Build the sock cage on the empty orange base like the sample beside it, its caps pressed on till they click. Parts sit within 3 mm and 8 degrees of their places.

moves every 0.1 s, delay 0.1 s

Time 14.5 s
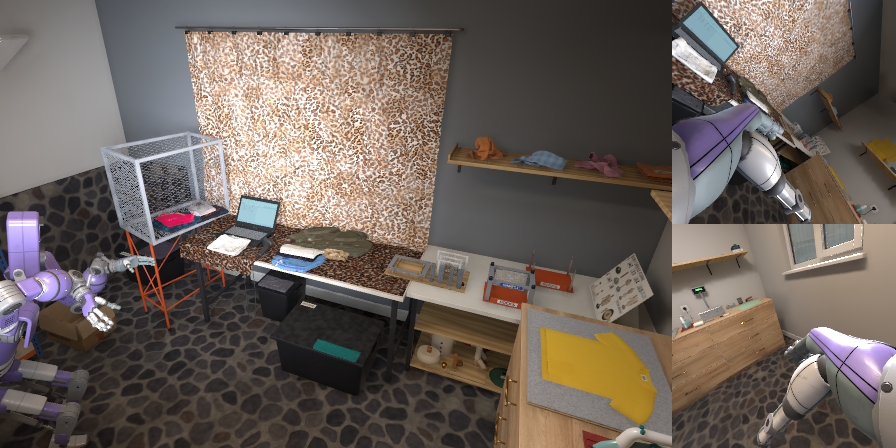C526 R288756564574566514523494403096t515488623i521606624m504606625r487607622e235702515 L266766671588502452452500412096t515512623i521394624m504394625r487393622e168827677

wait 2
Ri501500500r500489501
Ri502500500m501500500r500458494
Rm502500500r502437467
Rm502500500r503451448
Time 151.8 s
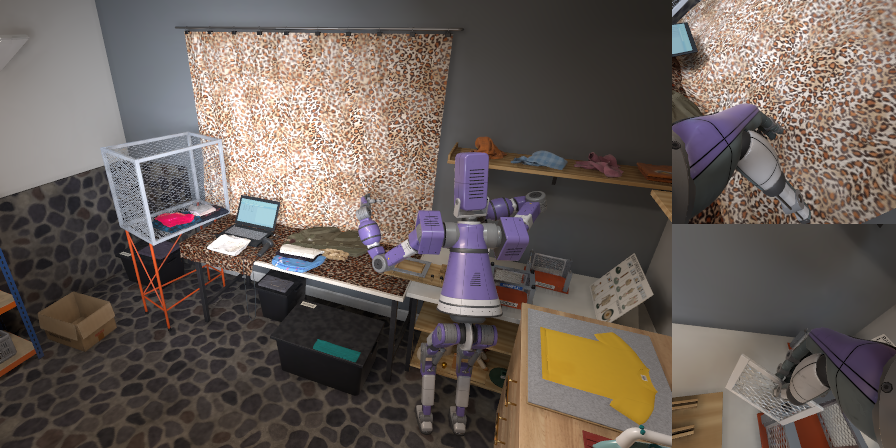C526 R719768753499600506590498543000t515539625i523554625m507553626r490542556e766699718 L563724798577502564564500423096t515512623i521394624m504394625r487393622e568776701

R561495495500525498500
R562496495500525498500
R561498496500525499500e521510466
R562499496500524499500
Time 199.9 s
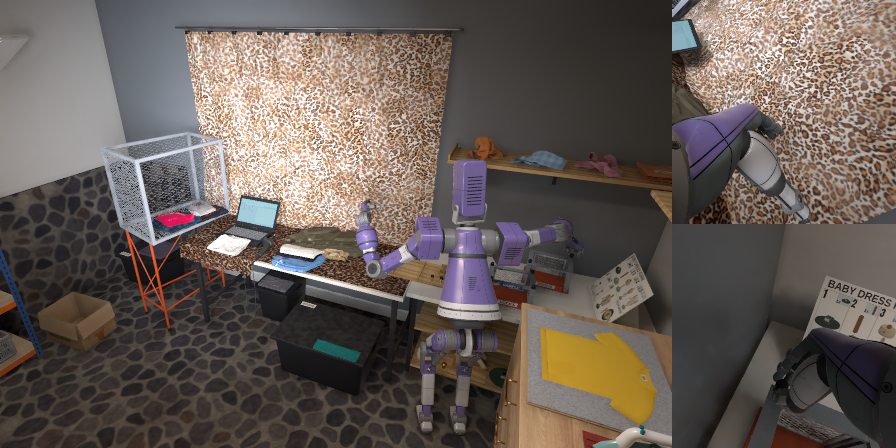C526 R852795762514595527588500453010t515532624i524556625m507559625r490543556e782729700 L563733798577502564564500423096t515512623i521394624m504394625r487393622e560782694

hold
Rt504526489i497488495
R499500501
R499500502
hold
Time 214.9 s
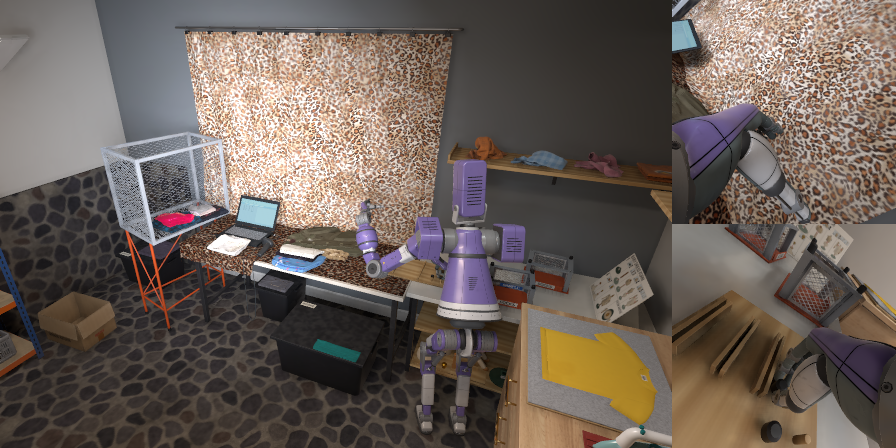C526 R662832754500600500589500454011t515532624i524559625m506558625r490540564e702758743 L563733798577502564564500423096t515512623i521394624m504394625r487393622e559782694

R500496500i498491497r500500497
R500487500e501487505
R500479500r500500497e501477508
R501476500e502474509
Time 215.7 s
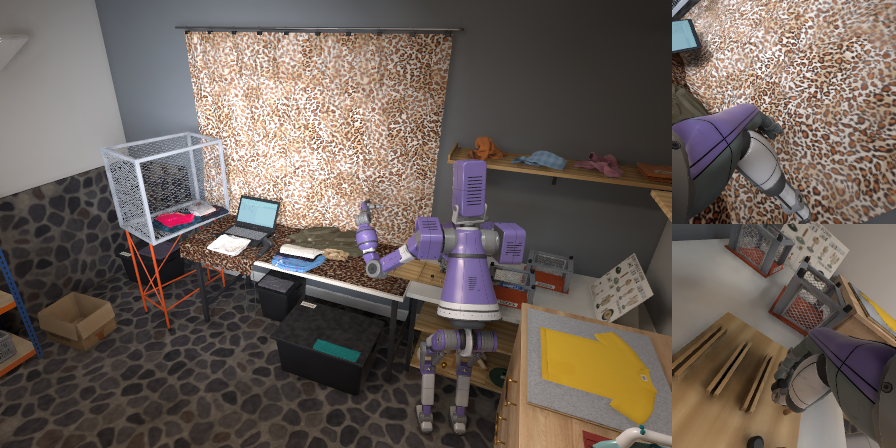C526 R669814756500600501590501457010t516533624i523559625m506558625r490541557e712737748 L563733798577502564564500423096t515512623i521394624m504394625r487393622e560782694

R552473511499493499500t502525490i498488495m499487494r500501499e544467497
R556477513499492499500t502526489i498487495m499486493r500501499e538457494
R557480513500492500500r500501499e539458489
R557483512500492500500
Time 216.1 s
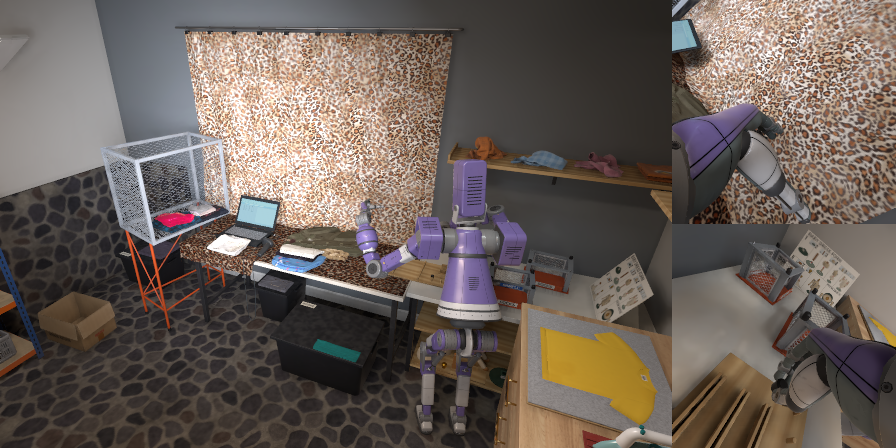C526 R692802761500600500594500467009t516533624i524558625m506558625r490542556e731720746 L563733798577502564564500423096t515512623i521394624m504394625r487393622e559782694

R558486512499491499500t501523492i498489496m499487494
R558487513499490499500t501524490i497488495m499486493
R558487513500491500500t501526489
R557488513501491500500
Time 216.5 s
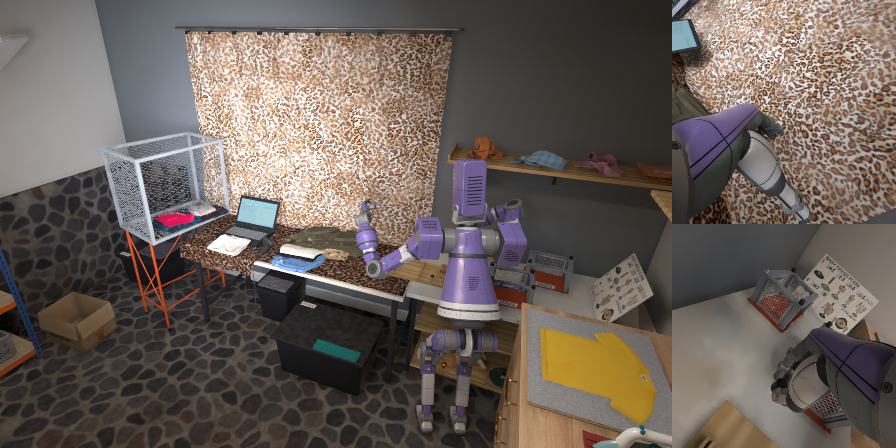C526 R717796767500600500598500481010t516533624i524558625m507558625r490543555e750714736 L563733798577502564564500423096t515512623i521394624m504394625r487393622e560782694

R559488513500491499500t501523491i498489496m499487493
R559487513500491499500t501525490i498488495
R559487513501492499500t501526489m498485492
R558487513501493500500t501523491i498489496m498487493
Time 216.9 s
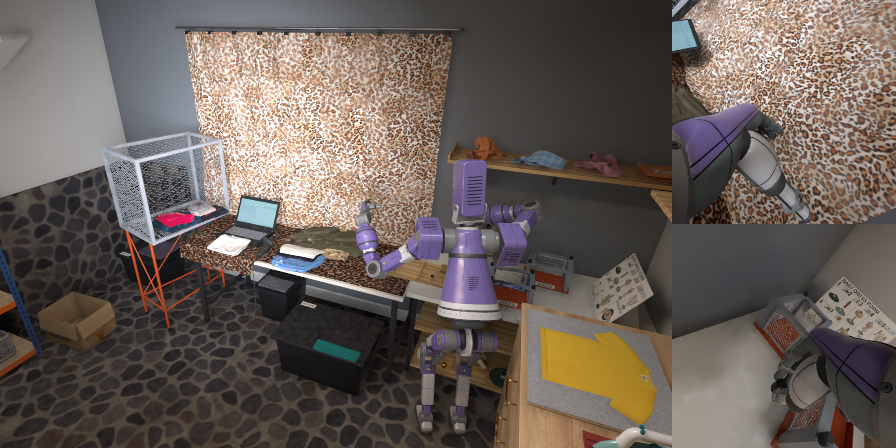C526 R743790773500600500600500494010t515533624i523558625m507558625r490543555e766712722 L563733798577502564564500423096t515512623i521394624m504394625r487393622e560782694

R557488513500494500500t502526489i498488495m499485492e523506473
R559488513500494499500e520509475
R558490513e516508478
R559491514501498499500e512511484
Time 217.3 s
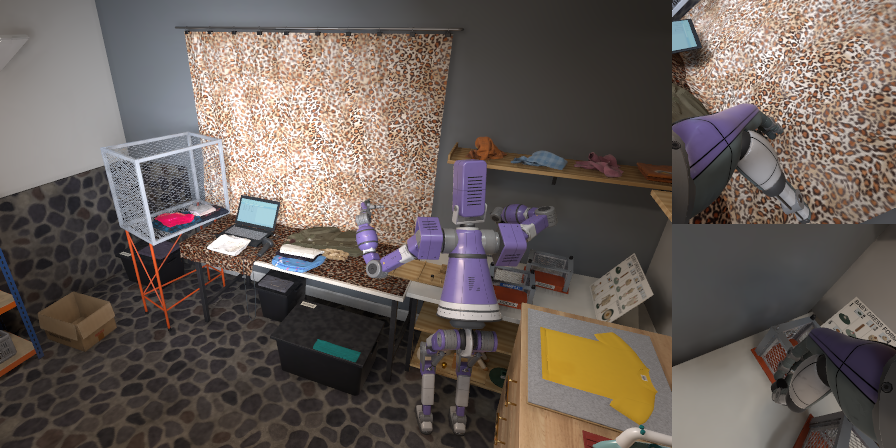C526 R769785778500600500600500503010t516533624i524558625m507558625r490543555e775715711 L563733798577502564564500423096t515512623i521394624m504394625r487393622e559782694

R559495514
R560501514500500500500
R554509513
R545520511
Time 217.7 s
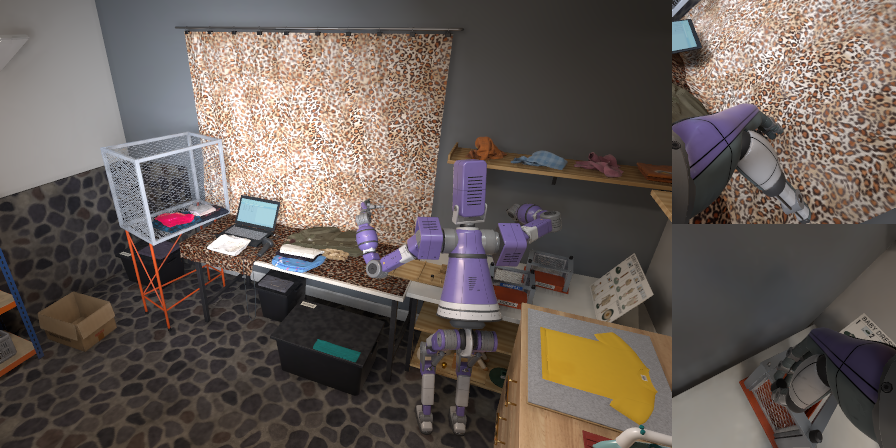C526 R794784784499600499600501504010t516533624i524558625m507558625r490543555e776719710 L563733798577502564564500423096t515512623i521394624m504394625r487393622e559782694

R530526508
R513525504
R502518502
hold
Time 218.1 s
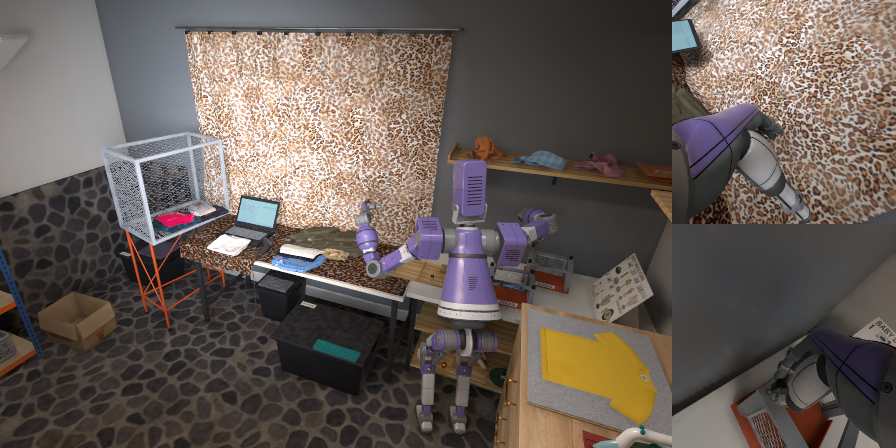C526 R806794787499600499600501504010t516533624i524558625m507558625r490543555e775724713 L563733798577502564564500423096t515512623i521394624m504394625r487393622e559782694

R499502501
hold
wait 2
R501500501
R501501501
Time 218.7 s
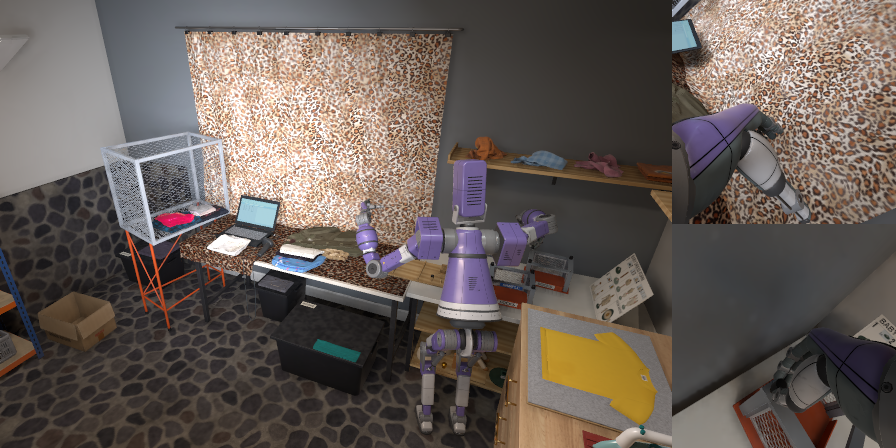C526 R805795787500600500600500504010t516533624i524558625m507558625r490543555e775724714 L563733798577502564564500423096t515512623i521394624m504394625r487393622e559782694

R500503500
R500504500
R500505500
R500505500
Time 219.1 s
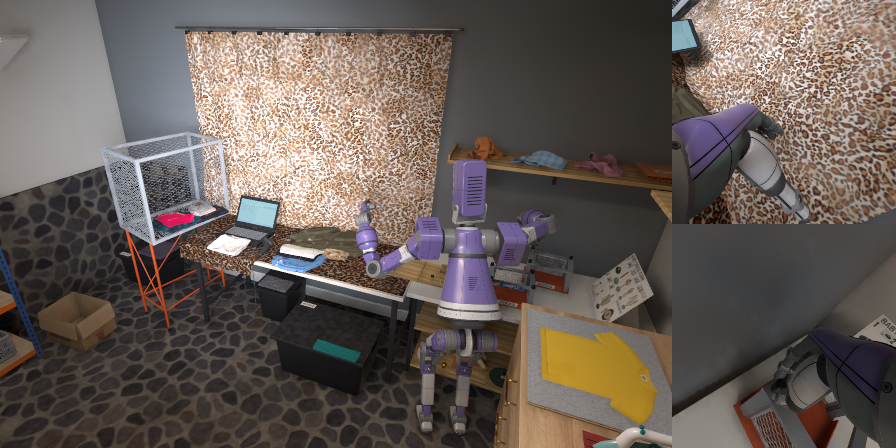C526 R806796787500600500600500504010t516533624i524558625m507558625r490543555e774725714 L563733798577502564564500423096t515512623i521394624m504394625r487393622e559782694

R500505500
R500505500
R500505500
R500504500
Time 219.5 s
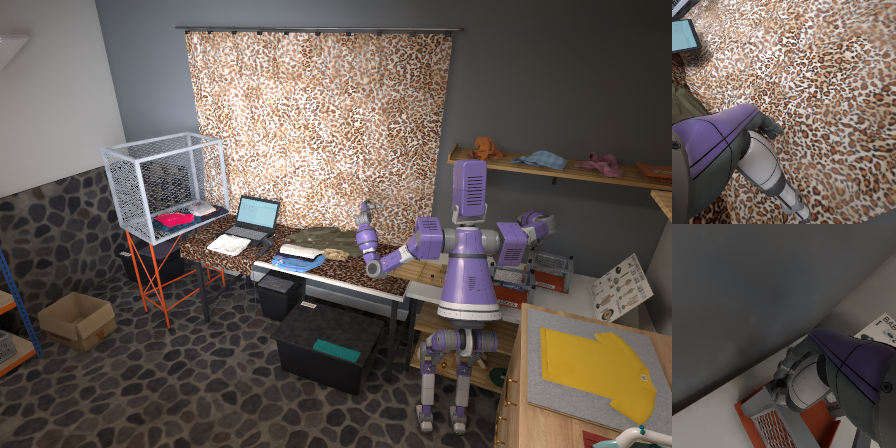C526 R806798787500600500600500504010t516533624i524558625m507558625r490543555e774726714 L563733798577502564564500423096t515512623i521394624m504394625r487393622e559782694

hold
hold
hold
Rt500513496i499494498m499492496
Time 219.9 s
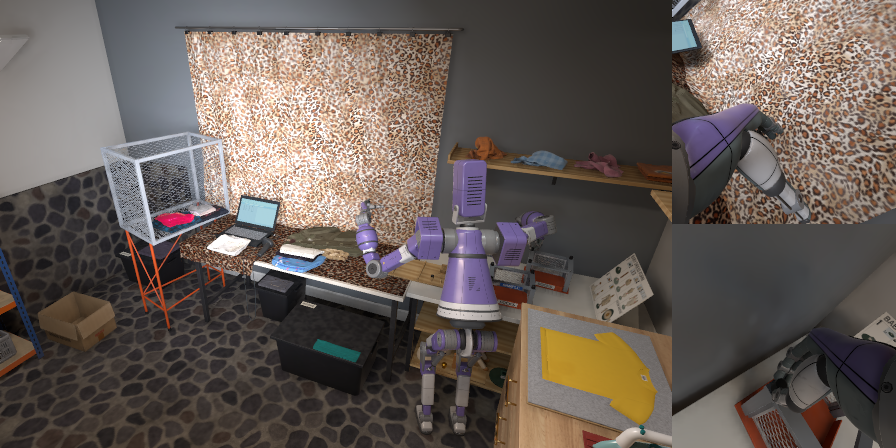C526 R806799787500600500600500504010t516533624i524558625m507558625r490543555e774726714 L563733798577502564564500423096t515512623i521394624m504394625r487393622e559782694

Rt500501500i500500501m500499500
Rt500499500i500501500m500501500
Rt500499500i500502500m500502500
Rt500499500i500502500m500502500
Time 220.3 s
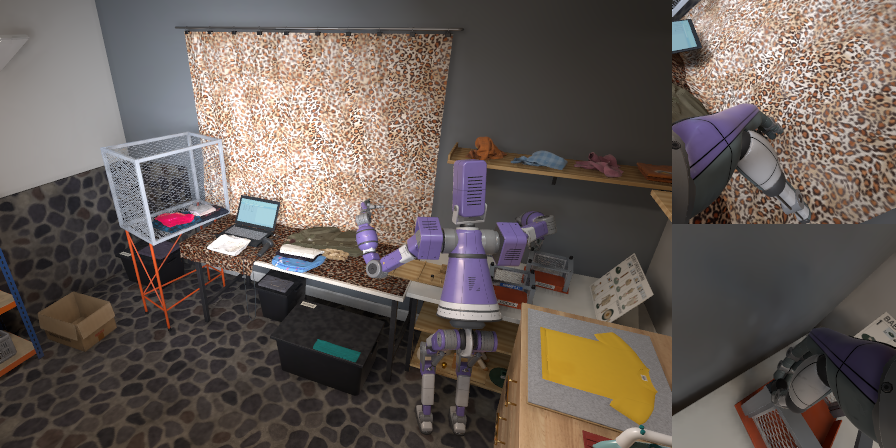C526 R806799787500600500600500504014t515530624i524560625m507559625r490543555e774726714 L563733798577502564564500423096t515512623i521394624m504394625r487393622e559782694

Rt500498500i500503500m500503500
Rt500492500i500508500m500511500r500499504
Rt500493500i500508500r500499505
Rm499506500r500499506
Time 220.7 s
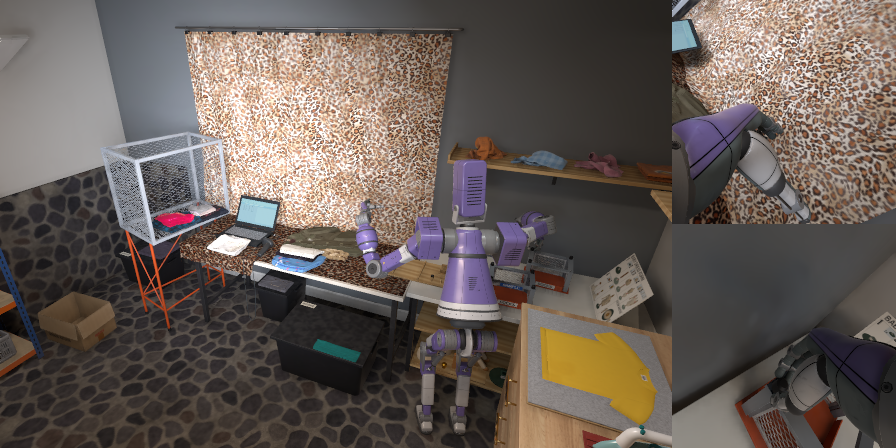C526 R806799787500600500600500504029t515524624i524567625m507569625r490542559e774726714 L563733798577502564564500423096t515512623i521394624m504394625r487393622e559782694

Rt500499500i499503500r500499505
Rr500499505
hold
Rr500499502
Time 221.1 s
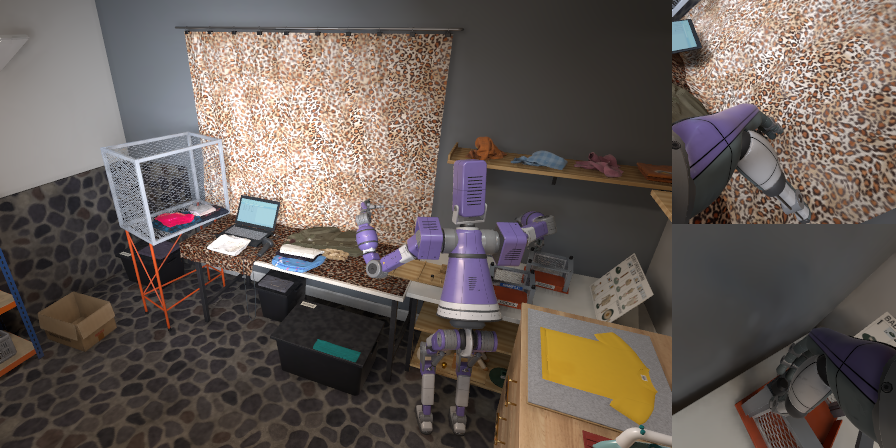C526 R806799787500600500600500504032t515523624i523570625m506570625r490540566e774726714 L563733798577502564564500423096t515512623i521394624m504394625r487393622e559782694

hold
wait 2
R501495500
R503486500
R508484500
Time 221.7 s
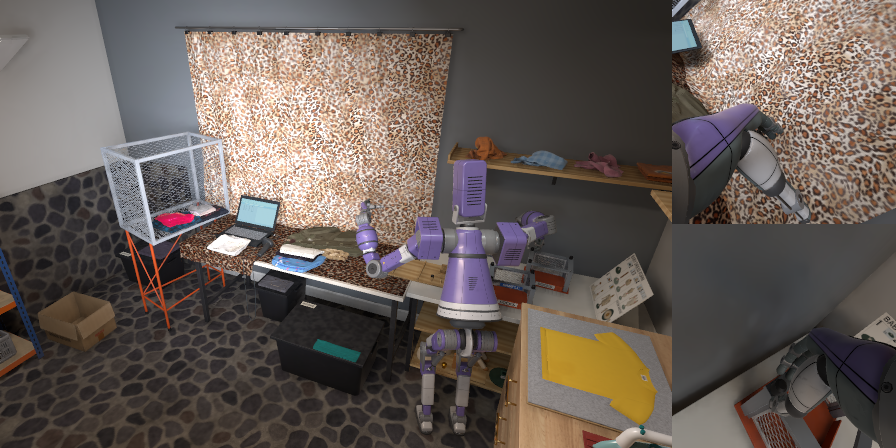C526 R806797787500600500600500504032t515523624i523570625m506570625r490540566e775725714 L563733798577502564564500423096t515512623i521394624m504394625r487393622e559782694

R515491500
R515498500
R508500500
hold
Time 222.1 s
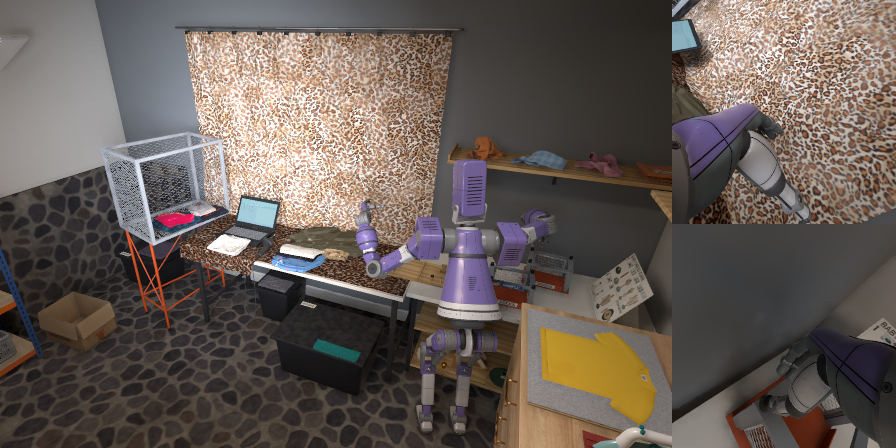C526 R812794787500600500600500504032t515523624i523570625m506570625r490540566e775725714 L563733798577502564564500423096t515512623i521394624m504394625r487393622e559782694

hold
hold
R500502501
R500504502
R500506501
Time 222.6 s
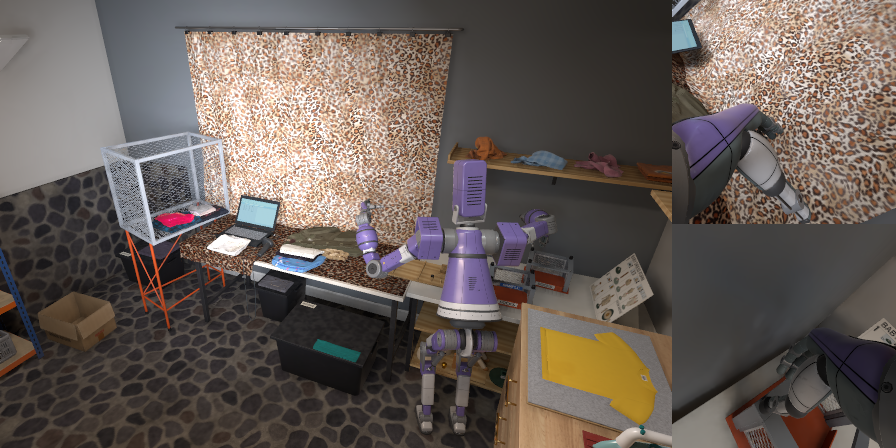C526 R811795788500600500600500504032t515523624i523570625m506570625r490540566e774725714 L563733798577502564564500423096t515512623i521394624m504394625r487393622e559782694

R500506500
R501508499
R501510500
R501512499
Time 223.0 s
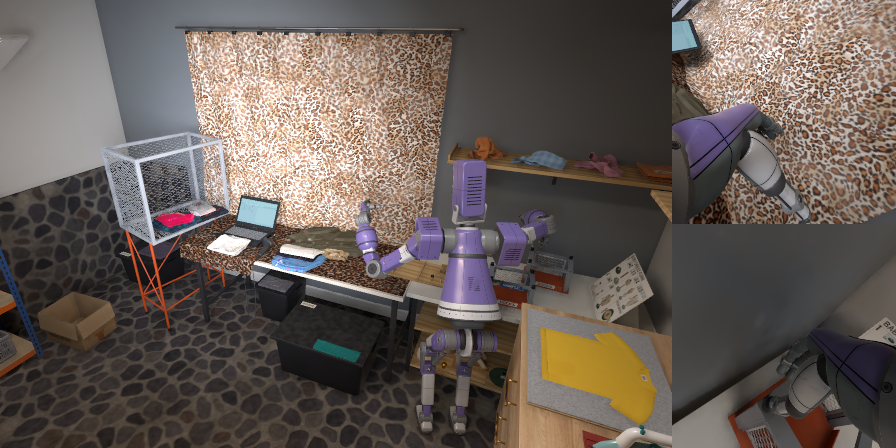C526 R811795788499600501600501504032t514523624i523570625m506570625r490540566e774726715 L563733798577502564564500423096t515512623i521394624m504394625r487393622e559782694

R501514499
R502517499
R502519499t502499501
R502521498
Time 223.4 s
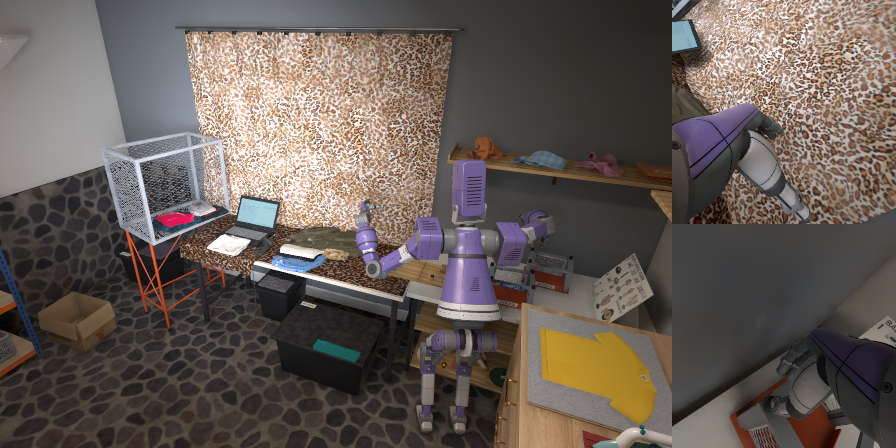C526 R811796788498600501600502504031t513524623i523570625m506570625r490540566e774726715 L562733797577502564564500423096t515512623i521394624m504394625r487393622e560782694

R502503502500500500500t503498502
Rt504497502
Rt503497502
Rt503500500
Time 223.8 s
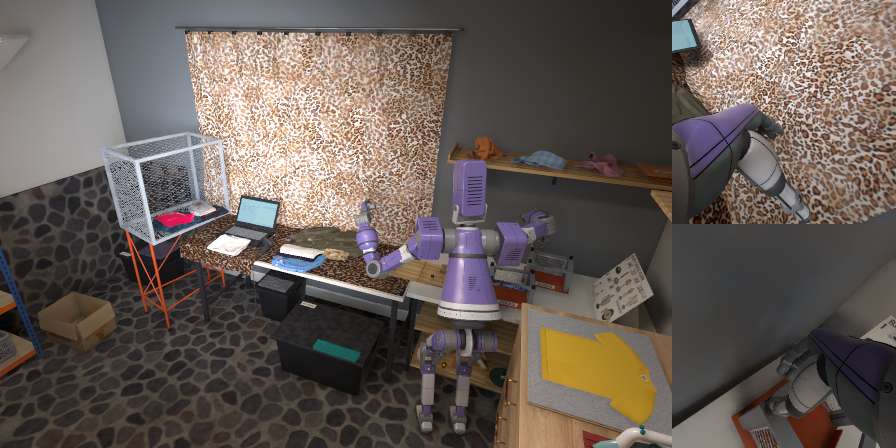C526 R811795789497600502600503504032t514523625i523570625m506570625r490540566e774726715 L563733798577502564564500423096t515512623i521394624m504394625r487393622e559782694

hold
hold
R500493500
R495483499
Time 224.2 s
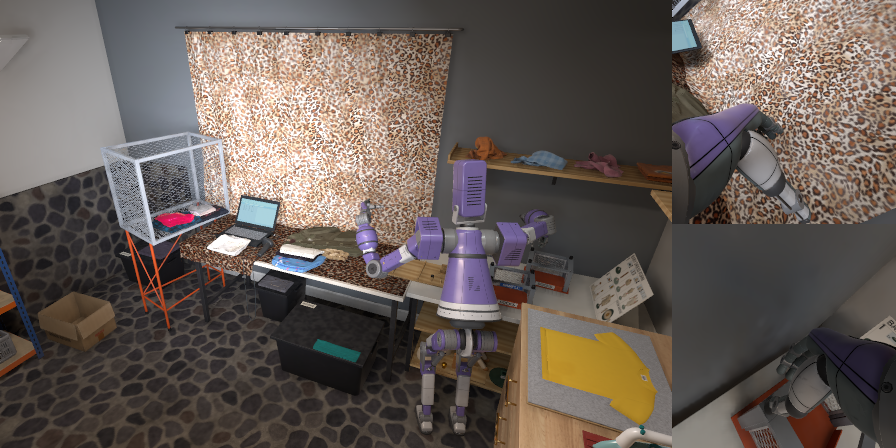C526 R811794789498600501600502504032t516523625i523570625m506570625r490540566e774726714 L563733798577502564564500423096t515512623i521394624m504394625r487393622e559782694

R478478495t500501500
R459481491t499501500
R445490489
R439500488t499500500
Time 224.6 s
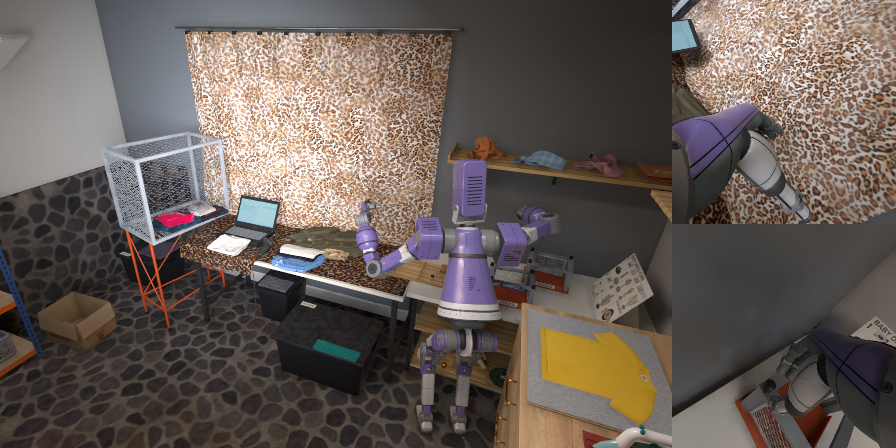C526 R796787785498600502600501504031t516523625i523570625m506570625r490540566e777721709 L563733798577502564564500423096t515512623i521394624m504394625r487393622e559782694

R436505487499499501500e499495503
R436507487499498501500e496496507
R437509487499496500500e494498511
R438510487499493500500e492499513
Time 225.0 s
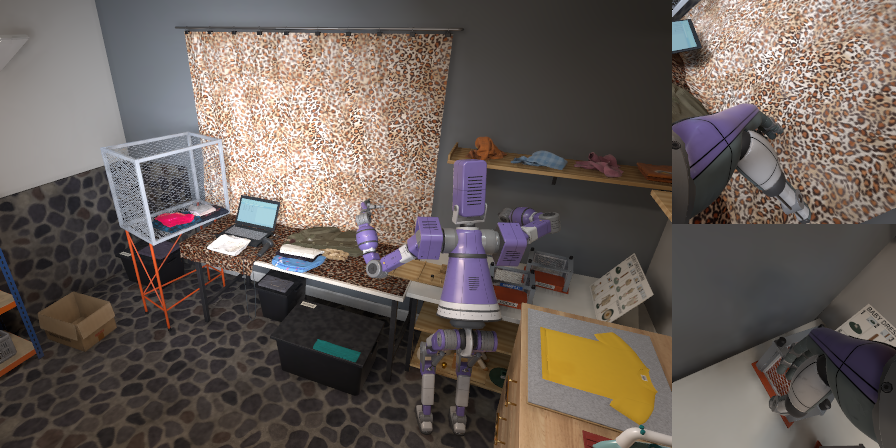C526 R768790780499600502600501508031t515523624i523570625m506570625r490540566e776720712 L563733798577502564564500423096t515512623i521394624m504394625r487393622e559782694

R437509487499491501500e489498517 L500500500
R436509487499489501500
R437509487499488500500
R437508487499487500500
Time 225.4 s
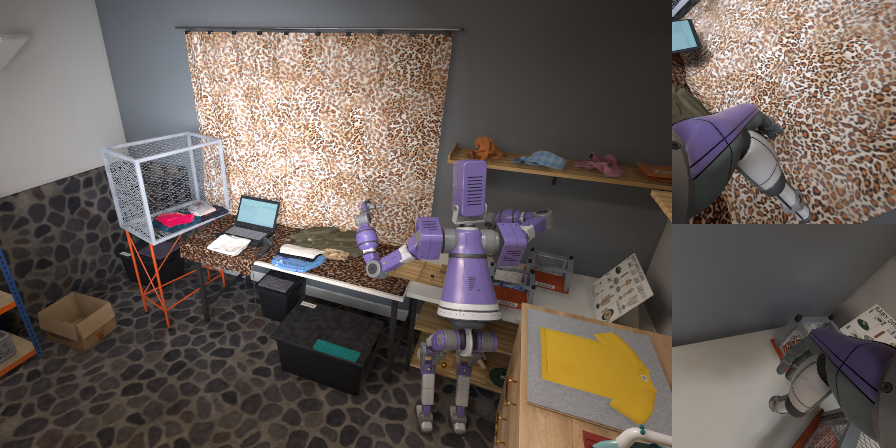C526 R741793774499600501597501523031t515523624i523570625m506570625r490540566e770720720 L563733798577502564564500423096t515512623i521394624m504394625r487393622e559782694

R437509487499487500500
R439509488499487500500e470502530
R439509488499486501500e465502530
R438508487499486500500
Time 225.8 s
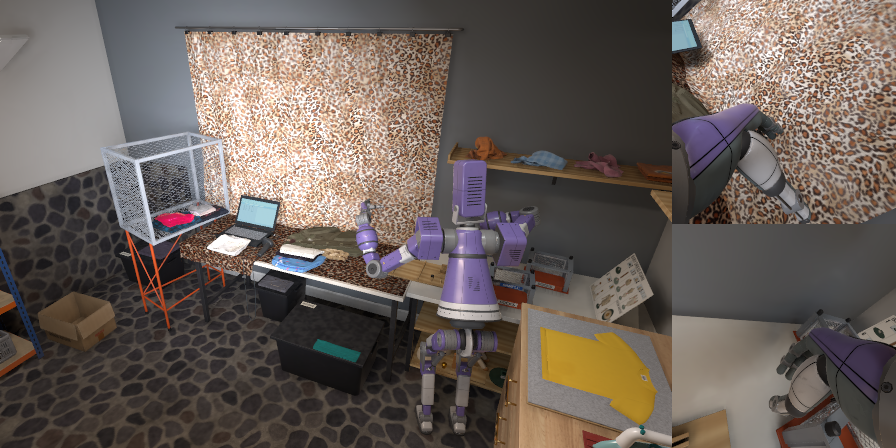C526 R714797768499600500590501543031t515523624i523570625m506570625r490540566e756721733 L563733798577502564564500423096t515512623i521394624m504394625r487393622e559782694

R438508487499486500500
R438510488500486500500
R438512487500487500500
R439513487500487500500
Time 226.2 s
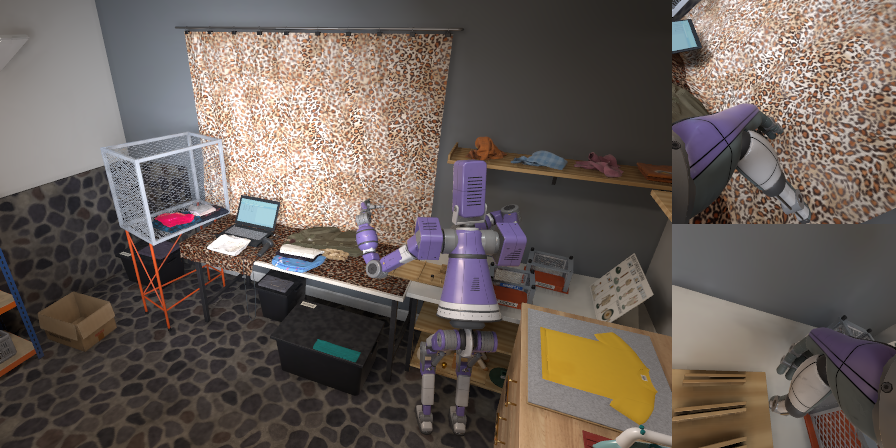C526 R686802762500600500580500560031t515523624i523570625m506570625r490540566e735726745 L563733798577502564564500423096t515512623i521394624m504394625r487393622e559782694

R440517488500488500500
R443522489500489501500
R448529489500490501500
R459532491500492500500
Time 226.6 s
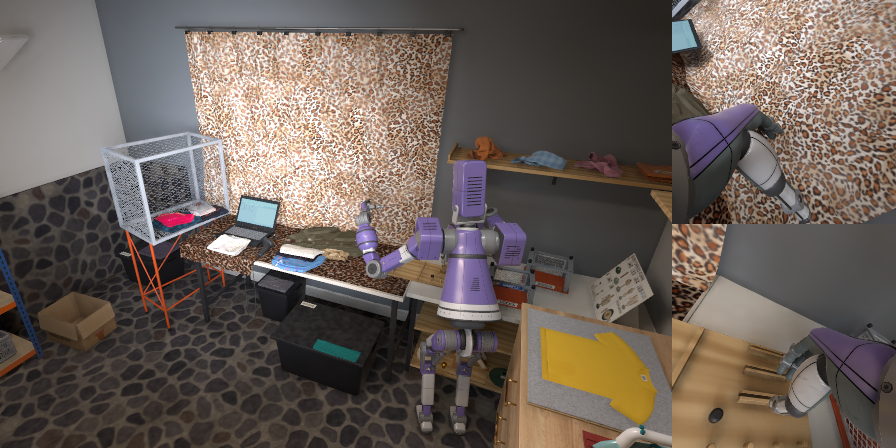C526 R661811757501600500568500573031t515523624i523570625m506570625r490540566e712735749 L563733798577502564564500423096t515512623i521394624m504394625r487393622e559782694

R473530494500495500500
R488524498500497501500
R497514499e499511497
Re502506498
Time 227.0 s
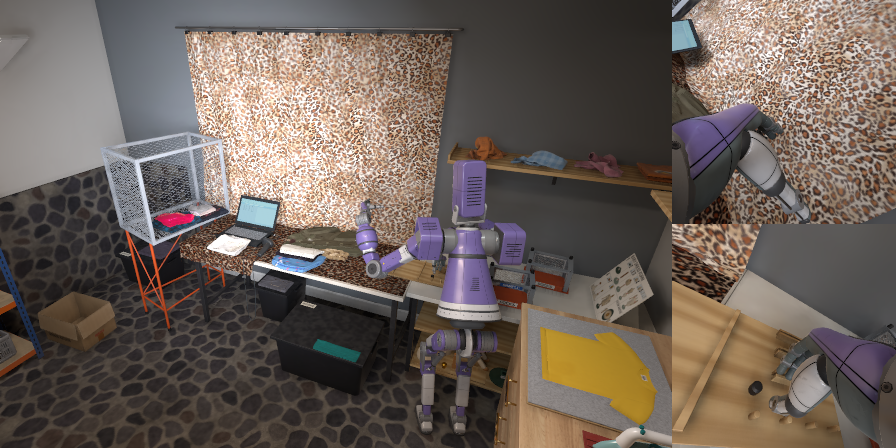C526 R654821755500600499564500577031t515523624i523570625m506570625r490540566e704742748 L563733798577502564564500423096t515512623i521394624m504394625r487393622e559782694

hold
hold
R495502505e500507499
R490507510e497515497
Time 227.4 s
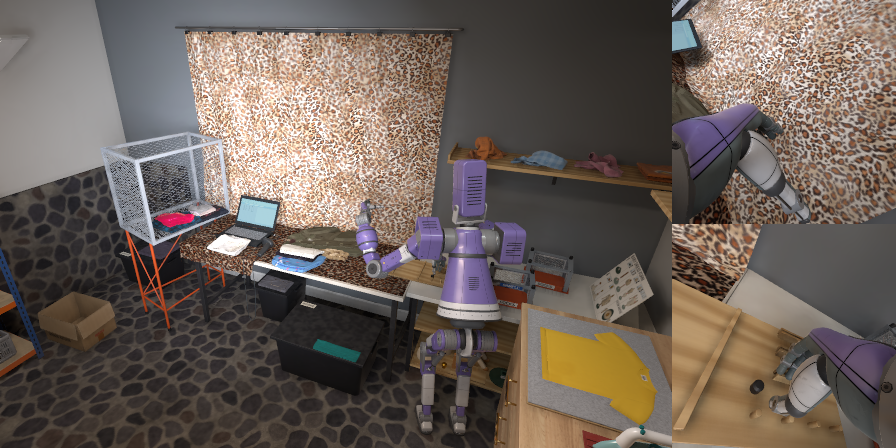C526 R653822756500600499564500577031t515523624i523570625m506570625r490540566e704744747 L563733798577502564564500423096t515512623i521394624m504394625r487393622e560782694

R490514509e497523494
R494519505501499500500e499527492
R497519502e500525492
R500516500
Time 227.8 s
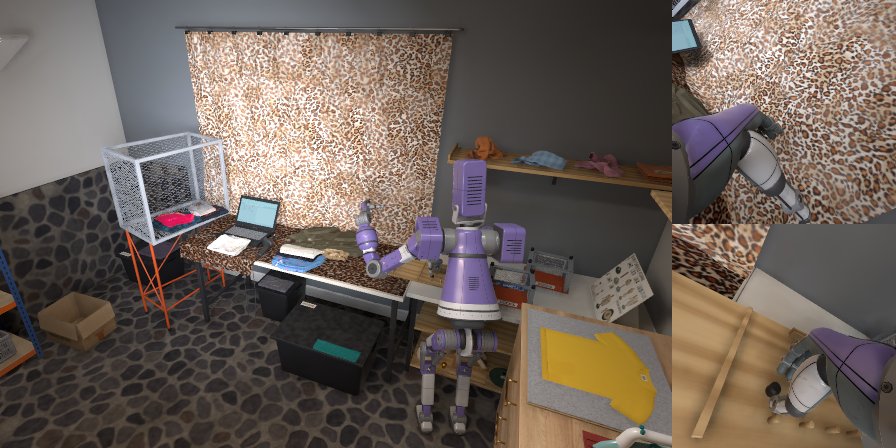C526 R650829758501600500564500577031t515523624i523570625m506570625r490540566e703754744 L563733798577502564564500423096t515512623i521394624m504394625r487393622e560782694

R500509500
R500503500
hold
hold
Rt500505500i500495500m500495500
